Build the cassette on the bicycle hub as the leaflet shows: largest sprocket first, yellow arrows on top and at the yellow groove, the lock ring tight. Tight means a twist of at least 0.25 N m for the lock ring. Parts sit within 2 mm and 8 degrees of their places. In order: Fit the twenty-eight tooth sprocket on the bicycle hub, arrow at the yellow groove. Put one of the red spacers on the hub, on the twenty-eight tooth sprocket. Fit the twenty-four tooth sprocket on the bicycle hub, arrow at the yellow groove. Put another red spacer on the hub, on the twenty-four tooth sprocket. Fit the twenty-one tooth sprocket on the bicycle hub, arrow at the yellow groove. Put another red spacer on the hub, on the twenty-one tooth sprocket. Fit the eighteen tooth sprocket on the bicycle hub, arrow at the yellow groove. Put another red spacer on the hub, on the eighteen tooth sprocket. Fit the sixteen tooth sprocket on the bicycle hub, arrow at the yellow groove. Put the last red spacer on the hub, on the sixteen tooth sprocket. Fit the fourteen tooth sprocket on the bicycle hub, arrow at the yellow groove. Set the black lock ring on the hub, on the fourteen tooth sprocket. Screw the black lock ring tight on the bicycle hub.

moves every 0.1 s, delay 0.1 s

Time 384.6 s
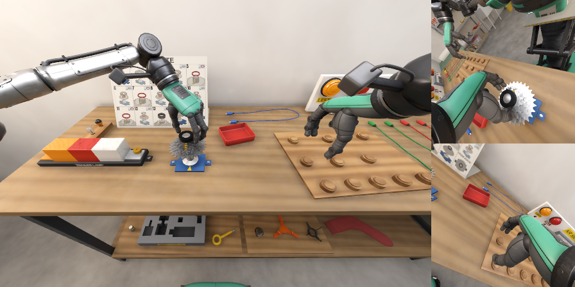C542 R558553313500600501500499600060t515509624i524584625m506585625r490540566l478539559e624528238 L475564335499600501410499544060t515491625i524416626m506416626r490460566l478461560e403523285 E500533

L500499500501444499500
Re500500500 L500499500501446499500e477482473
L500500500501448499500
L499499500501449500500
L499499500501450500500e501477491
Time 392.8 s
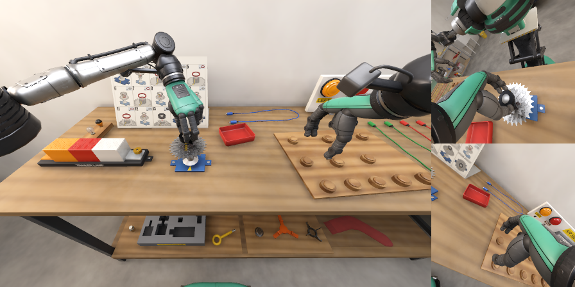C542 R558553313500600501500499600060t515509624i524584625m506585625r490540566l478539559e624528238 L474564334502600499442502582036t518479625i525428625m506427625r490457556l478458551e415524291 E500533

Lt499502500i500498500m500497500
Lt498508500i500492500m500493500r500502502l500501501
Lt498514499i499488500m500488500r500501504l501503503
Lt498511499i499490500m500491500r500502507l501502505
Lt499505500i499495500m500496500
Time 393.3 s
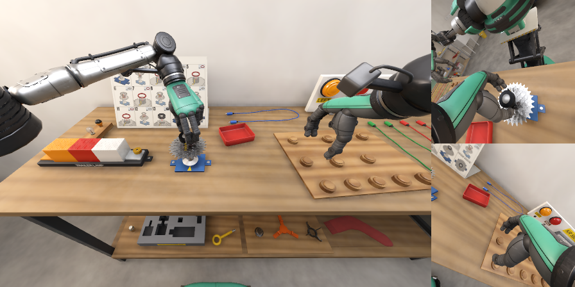C542 R558553313500600501500499600060t515509624i524584625m506585625r490540566l478539559e624528238 L474564334501600499442502582056t516489624i524418625m506417625r490458558l478460553e415524291 E500533

Lr500500504l500500502
Lr500500502l500500502
Lr500500502
Lr500500502l500500502
L500500500500496500500r500500502l500500502
L500500499500486500500r500501501e487496494
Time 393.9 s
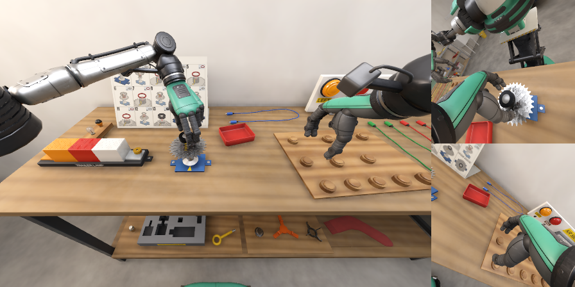C542 R558553313500600501500499600060t515509624i524584625m506585625r490540566l478539559e624528238 L474564334501600499442501581061t515491625i524416625m506416625r490459565l478461558e415524291 E500533

L500500499500475500500r500501501
L499499498500463500500
L500500498500454500500
L500500498500448500500e458495471
L501500498501446500500
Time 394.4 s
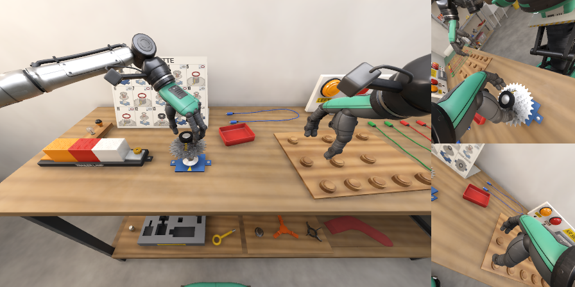C542 R558553313500600501500499600060t515509624i524584625m506585625r490540566l478539559e624528238 L475564333501600499407501536061t515491625i524416625m506416625r490460566l478461559e403523284 E500533

L501499498501445500500e467485468
L502499499501446499500
L502499499501448499500
L501500499501451499500e493478483
L501500500501452500500
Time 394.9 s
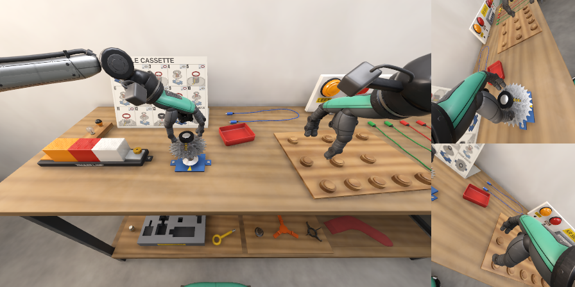C542 R558553313500600501500499600060t515509624i524584625m506585625r490540566l478539559e624528238 L475564333501600500415501447061t515491625i524416625m506416625r490460566l478461559e388516270 E500533

L501499501501452500500
L501499501500449500500
L501500501500446500500
L501500501501445501500e536473519
L500499502501444501500
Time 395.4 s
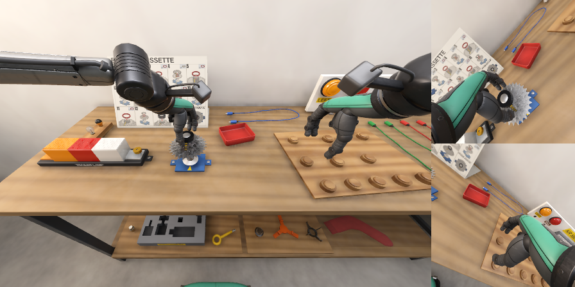C542 R558553313500600501500499600060t515509624i524584625m506585625r490540566l478539559e624528238 L475564333501600500486501401061t515491625i524416625m506416625r490460566l478461559e393505270 E500533

L500499502500444501500e551478523
L500500501500444501500
L500500501500444501500e552491521
L500499500500444501500
L500500500499444501500e547501516
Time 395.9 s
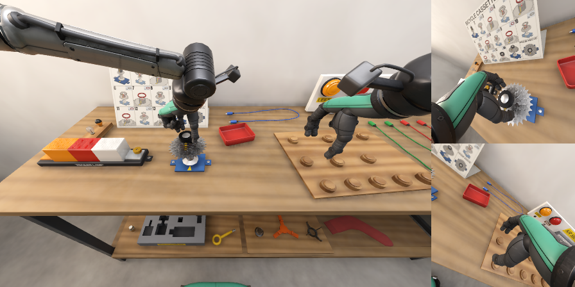C542 R558553313501600501500499600060t515509624i524584625m506585625r490540566l478539559e624528238 L475564334500600501574501432061t515491625i524416625m506416625r490460566l478461559e416495280 E500533

L500500499499445501500e546499511
L500500500499447500500
L500499500500450500500e529510510
L499500499500457500500
L499500500500466501500
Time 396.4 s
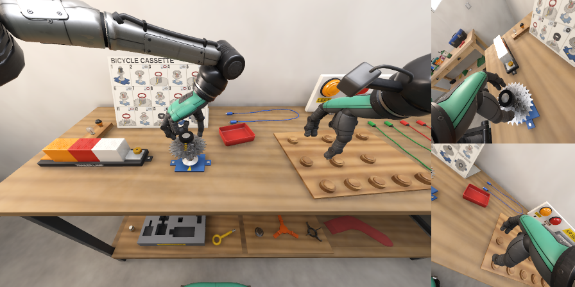C542 R558553313500600501500499600060t515509624i524584625m506585625r490540566l478539559e624528238 L475564334499600500598501518061t515491625i524416625m506416625r490460566l478461559e436497287 E500533

L499500500500479500500
L500500499500491500500
L500499499
hold
Li500501500m500501500
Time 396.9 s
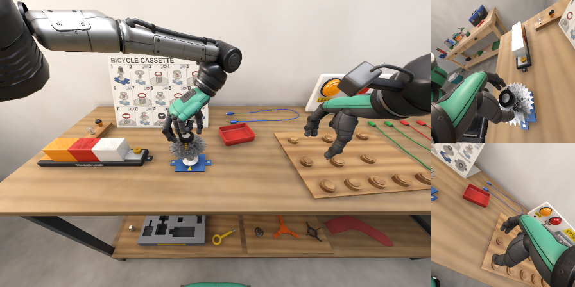C542 R558553313500600501500499600060t515509624i524584625m506585625r490540566l478539559e624528238 L475564334499600499590501543061t515491625i524416625m506416625r490460566l478461559e439501289 E500533

Lt500496500i500505500m500505500
hold
Li500505500m500505500
Lt500496500i500505500m500505500
Li500505500m500505500
Lt500496500i500505500m500505500
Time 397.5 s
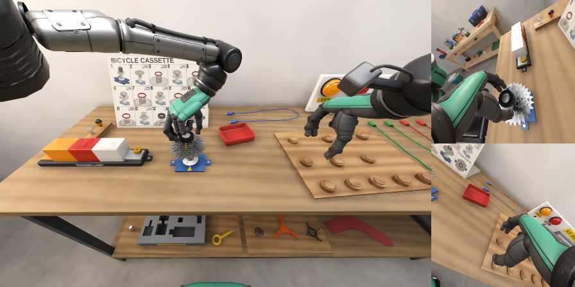C542 R558553313500600501500499600060t515509624i524584625m506585625r490540566l478539559e624528238 L475564334499600499590501543051t515487625i524422625m506422625r490460566l478461559e439501289 E500533

Lt500496500i500505500m500505500
Lt499496500i500505500m500505500
Lt499495500i500505500m501500500
Lt500495500i500500499m500499500
Lt500495500i500499500
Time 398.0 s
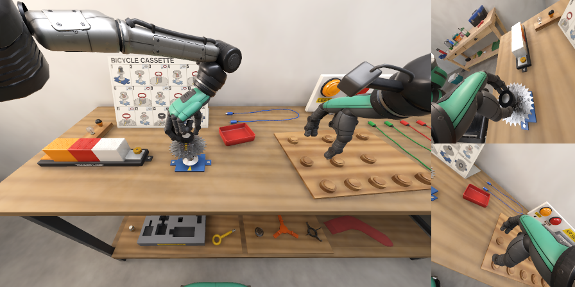C542 R558553313500600501500499600060t515509624i524584625m506585625r490540566l478539559e624528238 L475564334499600499590501543039t515482625i524428626m506427626r490460566l478461559e439501289 E500533

Lt501492498i499505499m500505499r500500499
Lt501483496i499512498m500511497r500500497l501500498
Lt502473492i498518496m500516495
Lt502473492r500500497l501499497
Lt502472492i498517496m499515495r500500497
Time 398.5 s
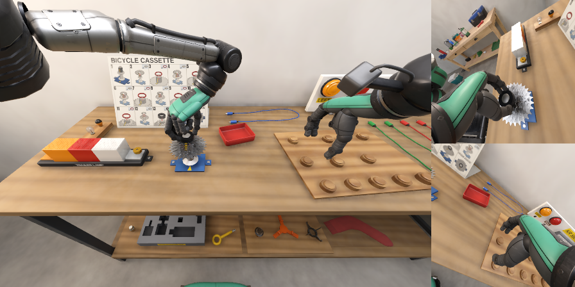C542 R558553313500600501500499600060t515509624i524584625m506585625r490540566l478539559e624528238 L475564334499600499590501543034t516478624i524429625m507429625r490460563l479461557e439501289 E500533

Li498516496r500500497l501500498
Lr500500497l500500498
Lt502472491r500500497l500500498
L501500500500508500500
L501500500500519500500r500499497l500499498
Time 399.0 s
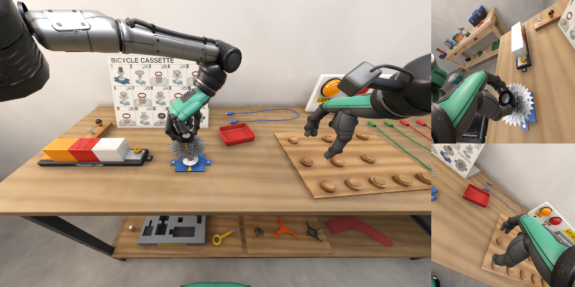C542 R558553313500600501500499600060t515509624i524584625m506585625r490540566l478539559e624528238 L475564334499600499591501542034t516478624i524430625m506429625r490460559l479460554e439501289 E500533

L501500499500531500500e490488493
L501500499500541499500
L501500500499549500500t501473491r499499499l500499498
L501500500499553500500e470486486
L501500500500555500500
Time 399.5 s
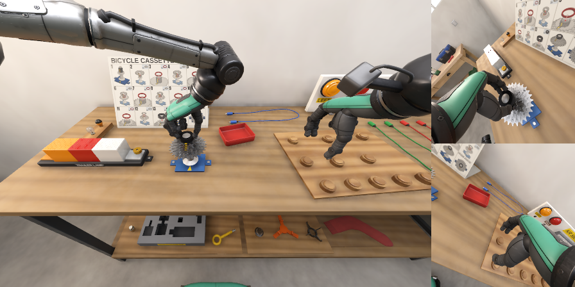C542 R558553313500600501500499600060t515509624i524584625m506585625r490540566l478539559e624528238 L475564334499600500598501479034t516478624i524430626m506429625r490459557l478459552e433496286 E500533

L501500499500555499500t501473492r500498499e458492482
L501500499500555499500
L501500499499555500500
L501501498499555500500e450513480
L501501498499555500500
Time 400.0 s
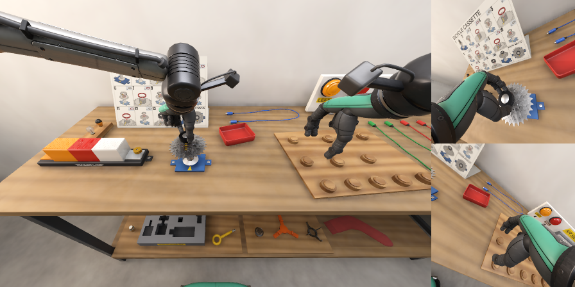C542 R558553313500600501500499600060t515509624i524584625m506585625r490540566l478539559e624528238 L475563334499600501538501407034t514478624i524430625m506429625r490457556l478458551e412494277 E500533

L501501498500555499500e455523479
L501501498499555499500
L501501498499553499500t505472492
L501501498499549500500
L502500498500547499500
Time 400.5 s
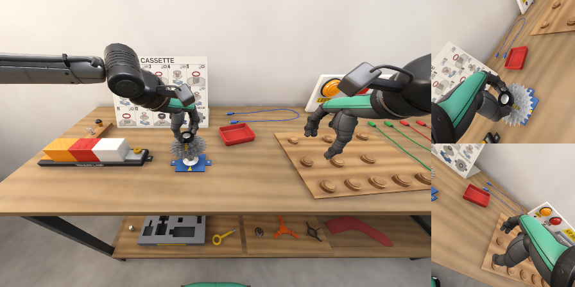C542 R558553313500600501500499600060t515509624i524584625m506585625r490540566l478539559e625528238 L475564333500600501447501415033t513478624i524431625m505429625r490457556l478458551e391505268 E500533

L502500499499549499500e495536511
L501500499499551499500
L500500499499553500500
L501500499499555500500
L501500499499556499500
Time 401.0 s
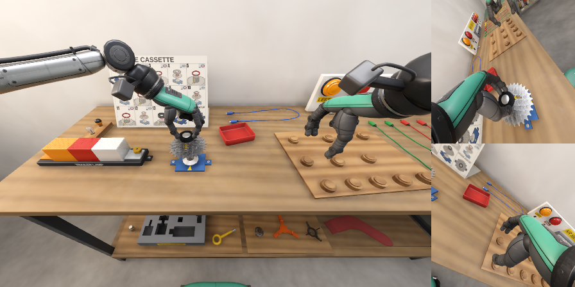C542 R558553313501600501500499600060t515509624i524584625m506585625r490540566l478539559e624528238 L475563333500600501401501485033t515479624i524432625m505430625r490457556l478458551e390519273 E500533

L501500500499555499500e537509531
L501500500499553500500
L501500500499549500500
L501500500499540500500e538499521
L501500500499530500500
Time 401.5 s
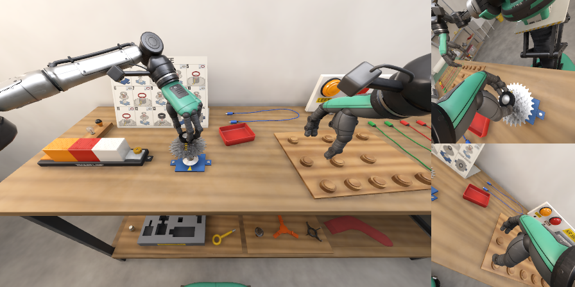C542 R558553313501600501500499600060t515509624i524584625m506585625r490540566l478539559e624528238 L474564333502600500427502568033t517479624i524432625m505431625r490457556l478458551e407525287 E500533

L501500500499517501500t499471491m501511496e518495507
L501501500499507501500t498475493i498511497m501508497
L501503500t500479494m500509497
Lt500478493m500510496
Lr500500501l500500501
Lt500488497i499501499m500503498r500502502l501501502
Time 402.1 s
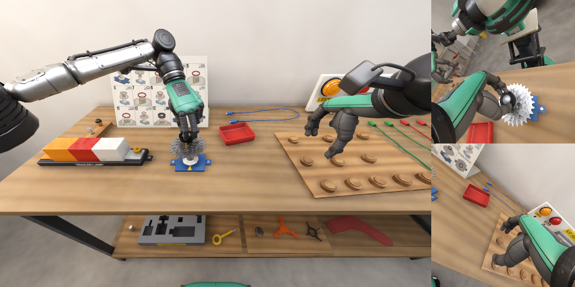C542 R558553313501600501500499600060t515509624i524584625m506585625r490540566l478539559e624528238 L475563333502600499442502582026t517474624i524435625m506432625r490457556l478458551e415523291 E500533

Lt499505500i500488501m500491500r500501504l501502505
Lt498516501i501481501m500484501r500502508l501503505
Lt498519501i500480501m501483501r500501507l500501506
Lt497520501m500490501
Li499496500m500497500r500500502
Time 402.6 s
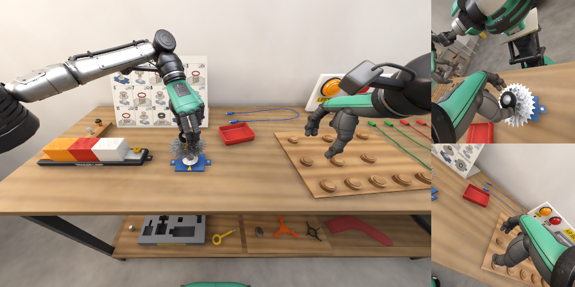C542 R558553313500600501500499600060t515509624i524584625m506585625r490540566l478539559e624528238 L475563333501600499443502582057t516488625i524417625m506416625r490459564l479461557e415523291 E500533

Lt500502500r500500502l500500502
Lt500497500i500501500
hold
L500500499500498500500
L500500500500488500500
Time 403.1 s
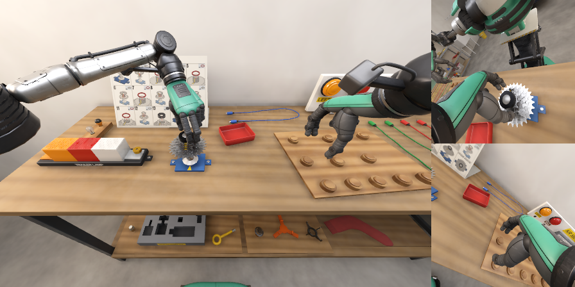C542 R558553313500600501500499600060t515509624i524584625m506585625r490540566l478539559e624528238 L475563333501600498442502582061t515492624i524415625m506415625r490459566l478461560e415523291 E500533

L500500500500477500500
L500500499501464500500e467497483
L500500498501456500500
L500499498500449500500
L501500499500446500500e462492470
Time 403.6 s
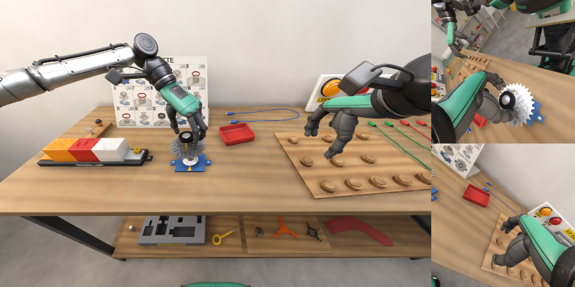C542 R558553313500600501500499600060t515509624i524584625m506585625r490540566l478539559e624528238 L475564333501600500408501540061t515491624i524415625m506415625r490459566l478461560e403523285 E500533

L501499500501445500500
L501500500501446500500
L501500499501448499500e484476475
L501500500501450499500
L501499500501452499500
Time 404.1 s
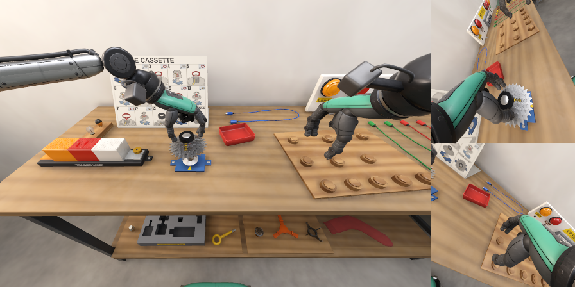C542 R558553313500600501500499600060t515509624i524584625m506585625r490540566l478539559e624528238 L475564333501600500413501451061t515491624i524415625m506415625r490459566l478461560e389516271 E500533

L501499500500453500500
L501499501500452500500e515473502
L500500502501448501500
L500500501501445501500
L500500501501444501500e542475520
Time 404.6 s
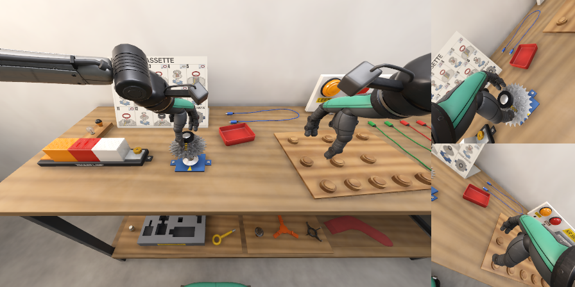C542 R558553313500600501500499600060t515509624i524584625m506585625r490540566l478539559e624528238 L476564334501600501480501402061t515491624i524415625m506415625r490459566l478461560e394503269 E500533

L499499502501444500500
L499499501500444501500e551482521
L499499500499444501500
L500500500499444501500e553491517
L500501499499445501500
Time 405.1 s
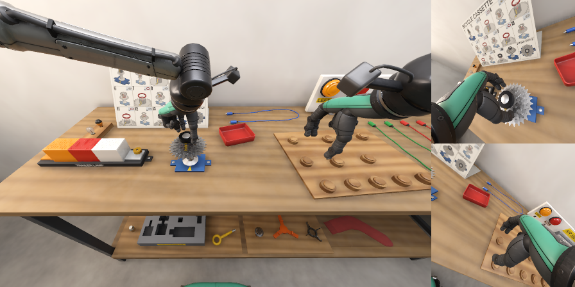C542 R558553313501600501500499600060t515509624i524584625m506585625r490540566l478539559e624528238 L475564334500600501570501428061t515491624i524415625m506415625r490459566l478461560e416494279 E500533

L500499499500445501500e546503514
L500500499500446501500
L500500499500448501500
L500500499499455500500
L499499500500464500500
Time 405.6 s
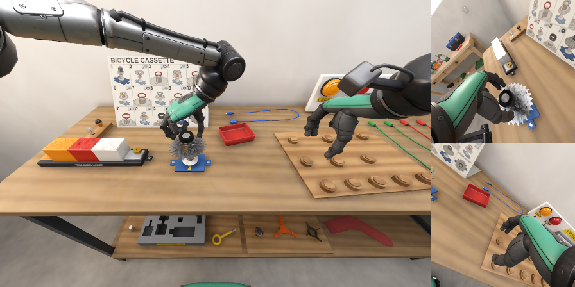C542 R558553313500600501500499600060t515509624i524584625m506585625r490540566l478539559e624528238 L475564334499600500599501514061t515491624i524415625m506415625r490459566l478461560e436496286 E500533

L499500500500475500500e509507504
L500500499500487500500
hold
hold
hold
Lt500495500i500505500m500505500
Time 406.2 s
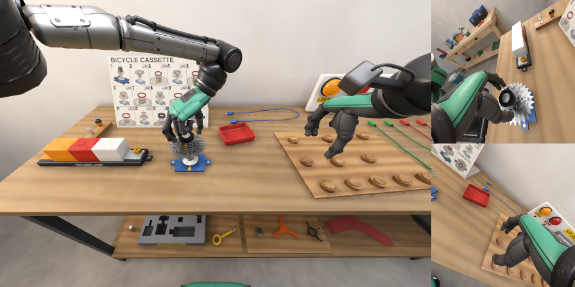C542 R558553313500600501500499600060t515509624i524584625m506585625r490540566l478539559e624528238 L475564334499600499590501543061t515491624i524415625m506415625r490459566l478461560e440500288 E500533

hold
Li500505500m500505500
Lt500496500i500505500m500505500
Lt500496500i500505500m500505500
Lt500496500i500505500m500505500
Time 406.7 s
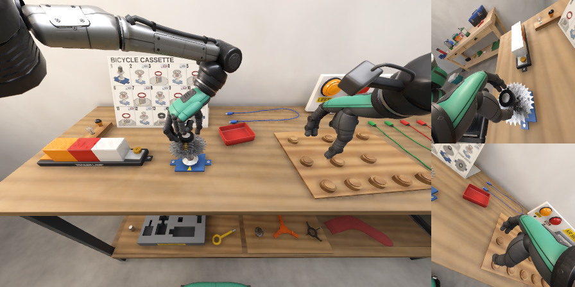C542 R558553313500600501500499600060t515509624i524584625m506585625r490540566l478539559e624528238 L475564334499600499590501543049t515485624i524422625m506422625r490459566l478461560e440500288 E500533

Lt500496500i500505500m500505500
Lt500496500i500505500m500505500
Lt500496500i500505500m500505500
Lt500496500i500499500m501500500
Li500502499m500502499
Lt501486497i499508498m500507497r500500498l501500498
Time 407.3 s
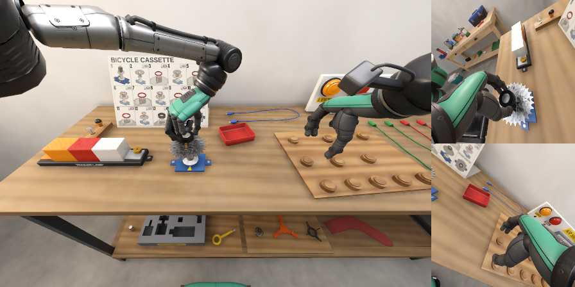C542 R558553313500600501500499600060t515509624i524584625m506585625r490540566l478539559e624528238 L475564334499600499590501543038t515480625i524427626m506427626r490459566l478461560e440500288 E500533

Lt502476494i499514497m499513496r500500497
Ll501500497
Lt502477494i498514497m500513496r500500497l501500497
Lr500500497
Lr500500497l501500498
Lt503477493r500500497l500500498
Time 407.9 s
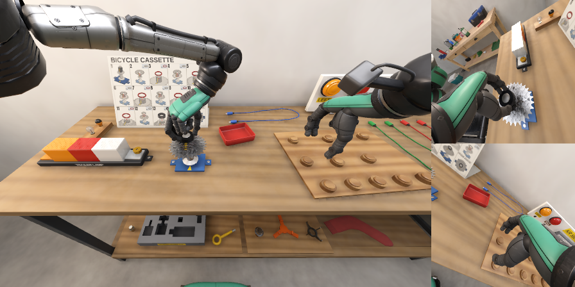C542 R558553313500600501500499600060t515509624i524584625m506585625r490540566l478539559e624528238 L475564334499600499590501543034t514478624i524429625m506429625r490460562l479461556e440500288 E500533

hold
L500500500500505500500r500500497l500500498
L500500500500515500500
L500500500500527500500t503475493i498514497m500513496r500499497l500499498
L500500500500538500500t503473492i498516496m500514495
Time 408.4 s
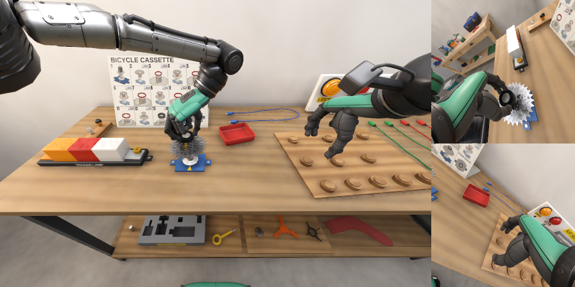C542 R558553313500600501500499600060t515509624i524584625m506585625r490540566l478539559e624528238 L475564333499600500595501530034t515478624i524428625m506429625r490460558l479461553e439499288 E500533

L500500500500546500500e479485489
L500500501499551500500r499499499l500499499
L500500501499554500500e465487484
L500500501500555499500
L500501500500555499500r500498499l500499499e454497482
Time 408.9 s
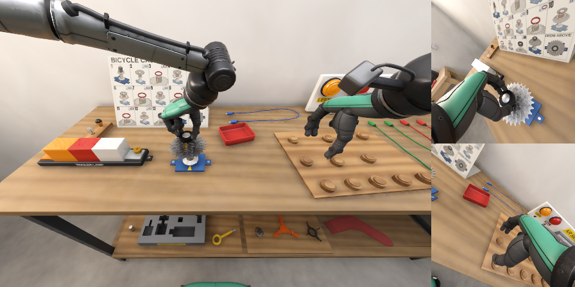C542 R558553313500600501500499600060t515509624i524584625m506585625r490540566l478539559e624528238 L475563334499600500585501448034t515478624i523429625m506429625r490458556l478459551e427493283 E500533

L500501500499555500500
L501500500499555500500e451510480
L501501500499555500500
L502501500500555499500e454522479
L502501499500555499500
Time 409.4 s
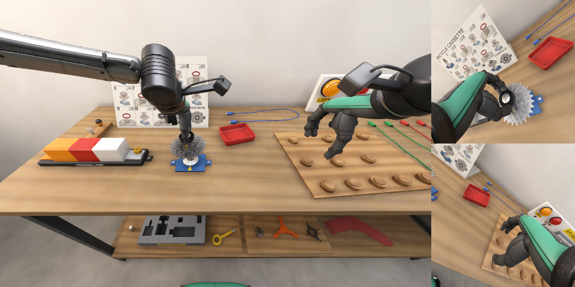C542 R558553313500600501500499600060t515509624i524584625m506585625r490540566l478539559e624528238 L475564334499600501506501400034t515478624i523429625m506430625r490457556l478458550e403496273 E500533

L502501499499554499500
L502501499499550500500
L502500499499548499500
L503500499499547499500e492534508
L503500499499548499500
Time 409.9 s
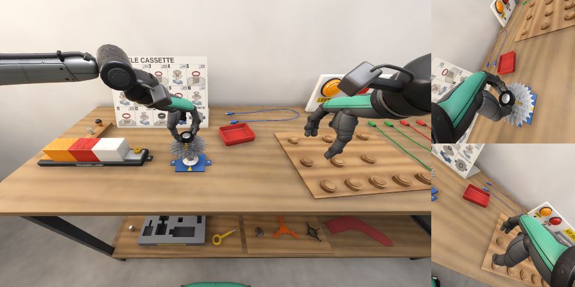C542 R558553313500600501500499600060t515509624i524584625m506585625r490540566l478539559e624528238 L474564334501600501426501432034t515479624i523429625m506430625r490457556l478458550e389509267 E500533

L502500499499551500500
L502500499499554500500
L502500499499555499500
L502500499499556499500t502471491i499514496m500512496
L501500499499554500500e541507531
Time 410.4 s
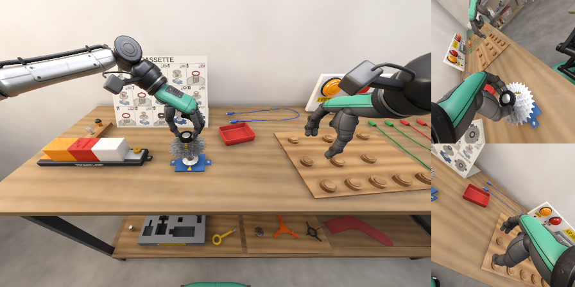C542 R558553313500600501500499600060t515509624i524584625m506585625r490540566l478539559e624528238 L474564334501600500401501515034t516479624i523430625m506431625r490457556l478458550e394522278 E500533

L501499499499551500500
L501499499499544500500e540500522
L501500499499535500500e533496515
L501500499500522501500
L500500499500510501500
